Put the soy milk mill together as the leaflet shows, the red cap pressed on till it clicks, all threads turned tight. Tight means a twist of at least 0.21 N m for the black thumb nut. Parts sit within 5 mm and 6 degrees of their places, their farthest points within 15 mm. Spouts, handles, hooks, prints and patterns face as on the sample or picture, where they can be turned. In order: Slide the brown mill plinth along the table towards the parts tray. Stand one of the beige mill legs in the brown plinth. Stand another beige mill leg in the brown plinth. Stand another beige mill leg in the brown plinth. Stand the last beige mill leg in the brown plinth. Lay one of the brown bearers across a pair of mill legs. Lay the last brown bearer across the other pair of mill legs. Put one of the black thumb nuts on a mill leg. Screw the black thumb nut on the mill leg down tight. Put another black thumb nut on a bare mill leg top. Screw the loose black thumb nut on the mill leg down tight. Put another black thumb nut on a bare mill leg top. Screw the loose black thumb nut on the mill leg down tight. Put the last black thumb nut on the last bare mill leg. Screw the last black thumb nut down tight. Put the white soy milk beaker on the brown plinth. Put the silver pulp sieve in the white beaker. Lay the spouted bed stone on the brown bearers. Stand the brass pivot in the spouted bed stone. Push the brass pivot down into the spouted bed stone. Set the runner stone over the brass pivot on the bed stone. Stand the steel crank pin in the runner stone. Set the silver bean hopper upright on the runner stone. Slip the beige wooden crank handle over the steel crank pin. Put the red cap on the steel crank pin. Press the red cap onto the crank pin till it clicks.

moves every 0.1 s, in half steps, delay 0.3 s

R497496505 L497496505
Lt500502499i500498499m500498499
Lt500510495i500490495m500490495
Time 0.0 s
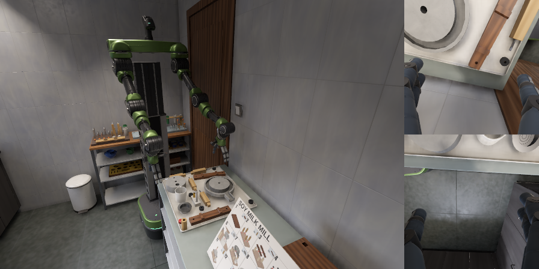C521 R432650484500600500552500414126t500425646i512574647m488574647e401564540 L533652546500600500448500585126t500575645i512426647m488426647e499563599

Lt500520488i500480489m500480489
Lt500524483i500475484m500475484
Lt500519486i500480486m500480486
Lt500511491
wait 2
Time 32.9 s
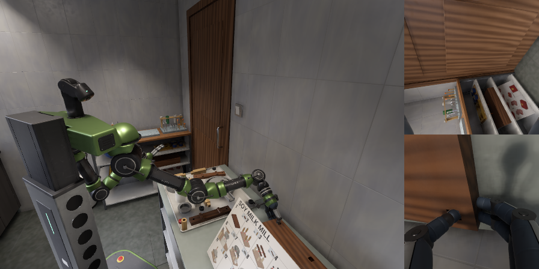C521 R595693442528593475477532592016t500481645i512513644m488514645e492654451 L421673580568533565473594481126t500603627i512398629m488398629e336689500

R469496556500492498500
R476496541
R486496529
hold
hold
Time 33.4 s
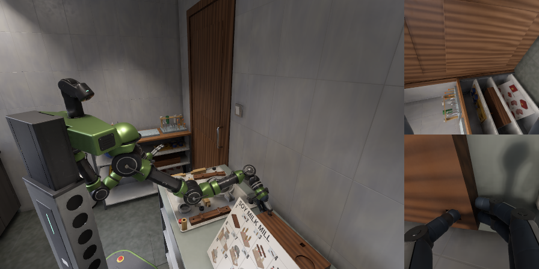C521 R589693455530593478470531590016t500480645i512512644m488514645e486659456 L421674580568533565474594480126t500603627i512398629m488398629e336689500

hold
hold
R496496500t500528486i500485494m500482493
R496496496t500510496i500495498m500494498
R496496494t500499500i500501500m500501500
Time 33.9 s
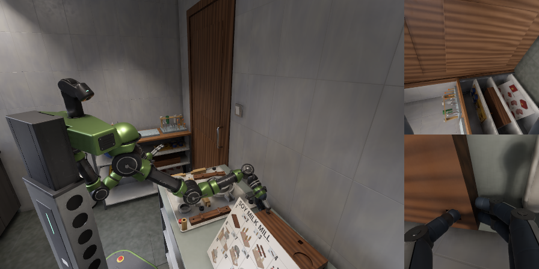C521 R589693456530593478470531590016t500480645i512513645m488514645e485659457 L420674581568533565474594480126t500603627i512398629m488398629e336689500

Rt500498500i500502500m500502500
R498492494t500497500i500503500m500503500
R498488496
R498480496t500498500
R498472498t500498500
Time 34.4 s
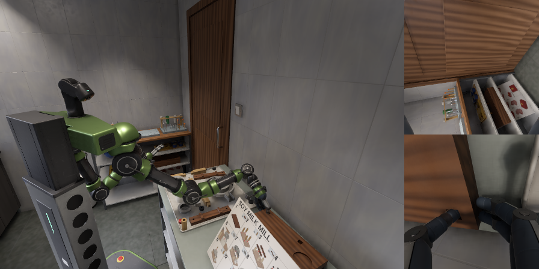C521 R588692456530593478470531590022t500478645i512516645m488518646e485660457 L420674581568533565474594480126t500603627i512398629m488398629e336689500

R498466498t500498500m500499499
R498464498t500501500i500498499m500498499
R498468500m500497499
R498476500m500499500
R496486500i500503501m500502501
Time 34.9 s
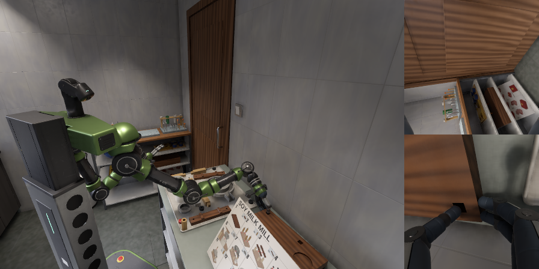C521 R588687455531593477471532590024t500476645i512517645m488518645e486659456 L420674581568533565474594480126t500603627i512398629m488398629e336689500

Ri500504502m500504502
Rt500499500i500505502
Rm500503501
hold
R498496498i500502500
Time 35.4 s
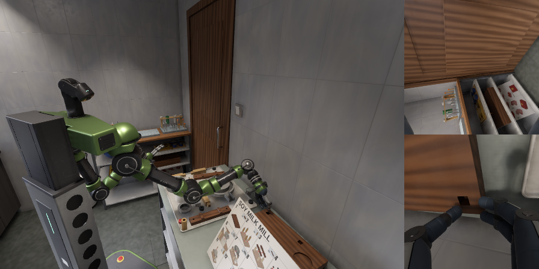C521 R588685455531593477471532590025t500478645i512519646m488520646e486658457 L421674581568533565474594480126t500603627i512398629m488398629e336689500

R498492498 L498494500
R498486500e502486502 L498488500e502488502
R498476500e502476502 L498478498e500478500
R498466500e502464502 L496468498e500468500
R498458498e502458500 L496460498e500460500
R498450498e502452502 L496452500e502454502
R498442498e502446502 L498444500e504448504
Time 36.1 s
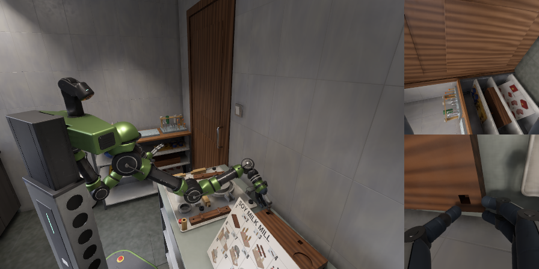C521 R588682456531593477471532590028t500477645i512522646m488522647e486655457 L421671581568533565474594480126t500603627i512398629m488398629e336686500

R496434500e504444502 L498436500e506446506
R496434500e502444502 L498436498e506446506
R496440500e502444502 L498442498e504446504
R498446498e502444502 L498446498e502446502
R498446498e502444500 L498448500e500446500
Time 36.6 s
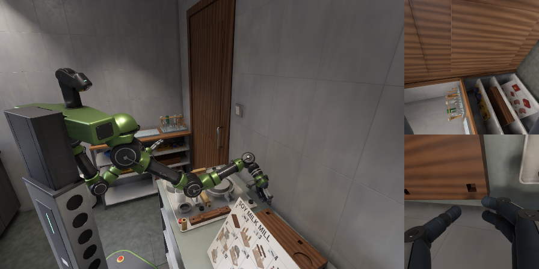C521 R588670456530593477471532590028t500477645i512522646m488522647e487644457 L420659581568533565474594480126t500603627i512398629m488398629e336675500

R498446498e502444500 L498446500e500446500
R498444500e502444502 L496446500e500446502
R496442500e502444502 L496444498e502446502
R496444500e502444502 L496446498e502446502
R496442498e502444502 L498444498e502446502
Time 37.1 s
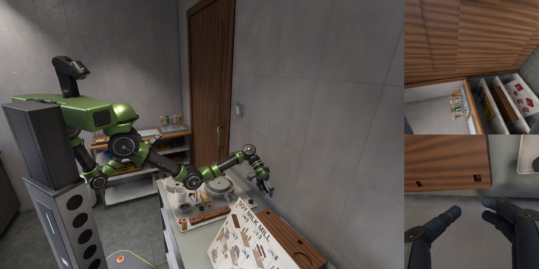C521 R588658455530593477471532590028t500477645i512522646m488522647e487633457 L421647581568533565474594480126t500603627i512398629m488398629e336664500

R498446498e502444500 L498446500e502446502
R498442498e502444502 L498444500e502446502
R498444498e502444502 L498446500e502446502
R496446500e502444502 L498448498e500446500
R496444500e502444502 L496446498e500446500
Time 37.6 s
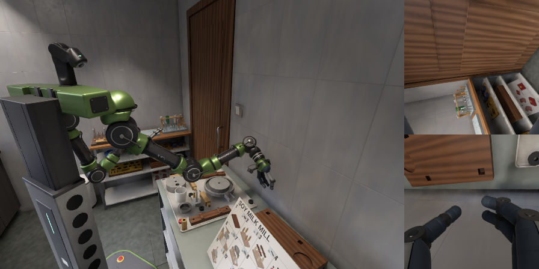C521 R588648455530593477471532590028t500477645i512522646m488522647e487621457 L421637581568533565474594480126t500603627i512398629m488398629e336652500

R496442500e502444502 L496444498e502446502
R498442498e502444502 L496444500e502446502
R498444498e502444502 L498444500e502446502
R498448498e502444500 L498448500e500446500
R496446498e502444502 L498446498e500446500
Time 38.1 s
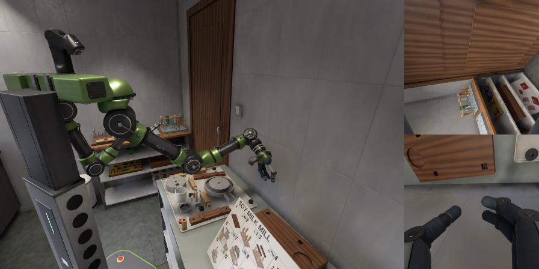C521 R588636456530593477471532590028t500477645i512522646m488522647e487610457 L420625581568533565474594480126t500603627i512398629m488398629e336641500

R496442498e502444502 L496444498e502446502
R496442498e502444502 L496444498e502446502
R496444500e502444502 L496446500e502446502
R496444500e502444502 L498446500e502446502
R496446500e502444502 L498448498e502446502
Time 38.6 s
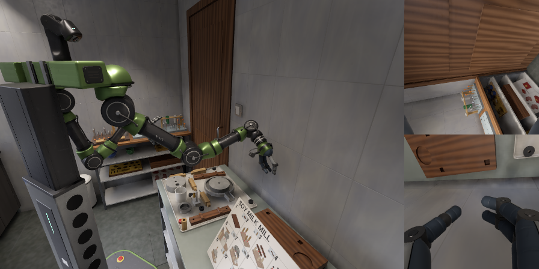C521 R588625455530593477471532590028t500477645i512522646m488522647e487598457 L421614581568533565474594480126t500603627i512398629m488398629e336629500

R498444498e502444502 L498446498e502446502
R498446498e502444502 L496448498e500446500
R498444498e502444502 L496446500e502446502
R496446498e502446502 L496448500e500448500
R496452500e500448502 L496454498e500448500
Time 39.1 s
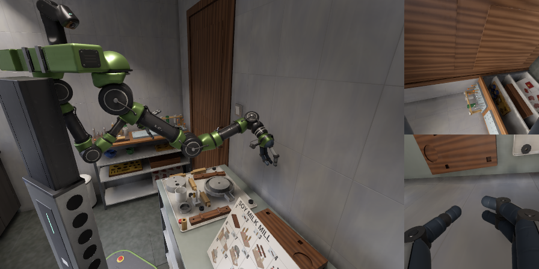C521 R588613456530593477471532590028t500477645i512522646m488522647e487587457 L421602581568533565474594480126t500603627i512398629m488398629e336618500

R496460500e500452500 L496462498e496452496
R496472500e500462502 L496472498e498464498
R496480498e500476500 L496482498e500478500
hold
hold
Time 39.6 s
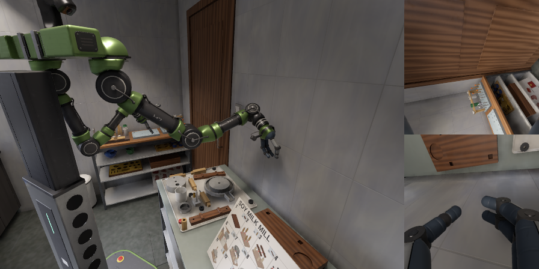C521 R589603456531592477471532590028t500477645i512522646m488522647e486577457 L421592581568533565474594480126t500603627i512398629m488398629e335607500

L498496500
hold
hold
hold
R491502515502498500500t500504501i500496501m500495500
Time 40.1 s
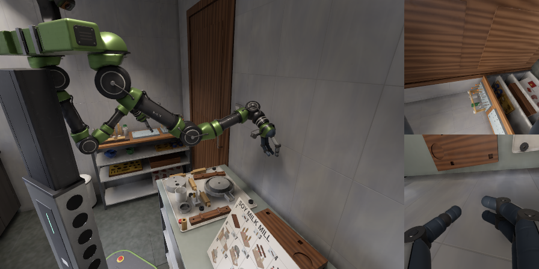C521 R589602456530593477471532590028t500477645i512522646m488522647e486576457 L421591581568533565474594480126t500603627i512398629m488398629e335606500

R484508533504498500500
R474518562508496502500t500504500i500496500
R465526584510494501500t500504499i500496499m500496499
R454532603512494503500t500513495i500490497m500490497
R444536613514494503500t500505499i500496499m500497499
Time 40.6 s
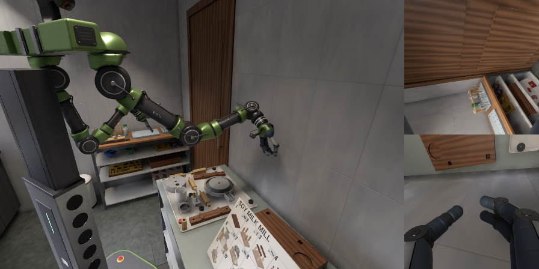C521 R587604460531593480470530591021t500480646i512519647m488517647e485576458 L421591581568533565474594480126t500603627i512398629m488398629e336606500

R439538618516494503500t500509497i500492498m500493498
R433540616516494503500t500494503i500504502m500505502
R428540612514494505500t500494502
R422540609514496505500
R418542607512496507500
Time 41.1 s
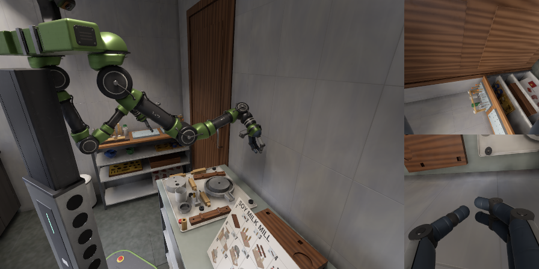C521 R576612484529595491465520592005t500489643i512511645m488511645e478580466 L421591581568533565474594480126t500603627i512398629m488398629e336606500

R414542603512496507500i500501500m500501500
R410542599512496507500
R405544594512496507500
R401544590510498507500
R397544584511498509500
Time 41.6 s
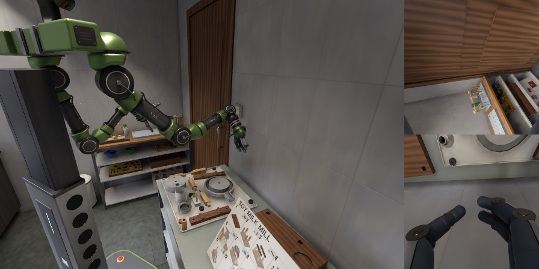C521 R557623510525597501461509592017t500483645i512516647m488516647e470583472 L421591581568533565474594480126t500603627i512398629m488398629e336606500

R392544580509498510500
R390546576509498510500
R388548571507498510500
R386550565507500510500
R383552557505500510500
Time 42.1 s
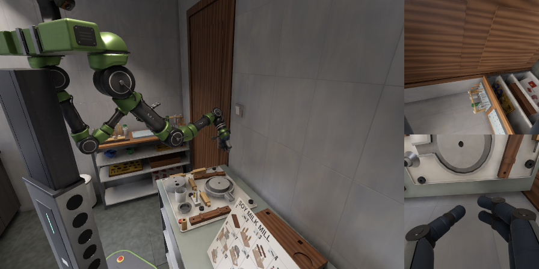C521 R537632526519598507460501592017t500483645i512517647m488516647e459588476 L421591581568533565474594480126t500603627i512398629m488398629e336606500

R379552553505500510500
R378552545503498510500
R376554541503500510500
R376556533501500510500
R373558527500500508500
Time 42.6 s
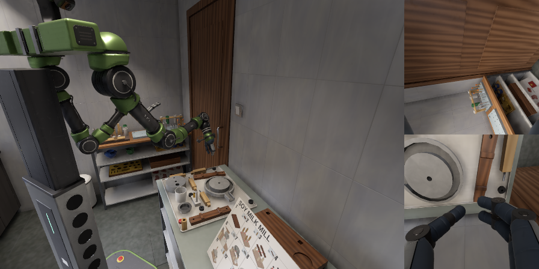C521 R512643539513599511460495591017t500483645i512517647m488516647e449592478 L420591581568533565474594480126t500603627i512398629m488398629e336606500

R373558521498500508500
R373560513498500508500
R372560507496500508500
R372564499496500508500
R373562493494502508500
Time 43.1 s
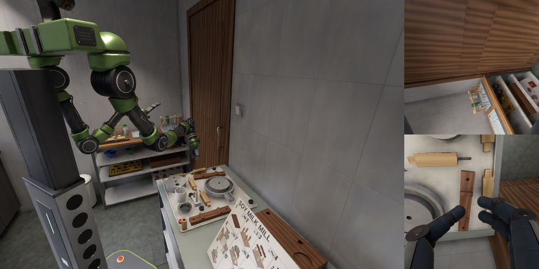C521 R485656546507599510460493591017t500483645i512517647m488516647e438595477 L420591581568533565474594480126t500603627i512398629m488398629e336606500

R375564487494502508500
R377564479492502506500
R378564473492500504500
R388560468492500504500
R402552468492500502500
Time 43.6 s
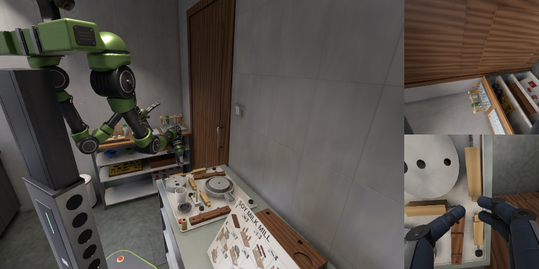C521 R458670545502600506461495592017t500483645i512517647m488516647e429598475 L420591581568533565474594480126t500603627i512398629m488398629e336606500

R424540470492500502500
R447528477
R471514488
R488506493
hold
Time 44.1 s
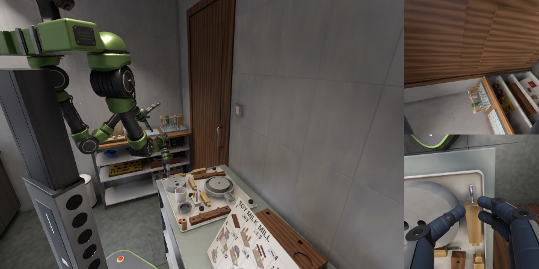C521 R438681538501600500461500592017t500483645i512517647m488516647e423600472 L420591581568533565474594480126t500603627i512398629m488398629e336606500

hold
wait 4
R502500498
hold
hold
hold
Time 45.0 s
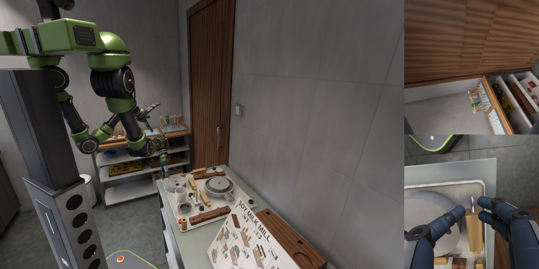C521 R437682538500600500461500592017t500483645i512517647m488516647e422600472 L420591581568533565474594480126t500603627i512398629m488398629e336606500

R500510502500502500500
R498522506
R498538506
R500546502
R500544498
R500536498t500504500i500495500m500496500
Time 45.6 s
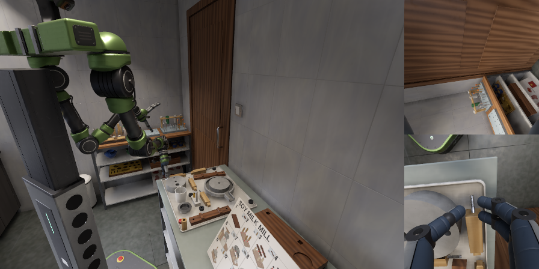C521 R437685539500600500462500593017t500483645i512517647m488516647e423599474 L420591581568533565474594480126t500603627i512398629m488398629e336606500

R500520496i500494500m500495500
R502510494t500504500m500495500
Rt500504501i500494500m500495500
Rt500504501i500494500m500495500
R500498496t500505500i500494500m500495500
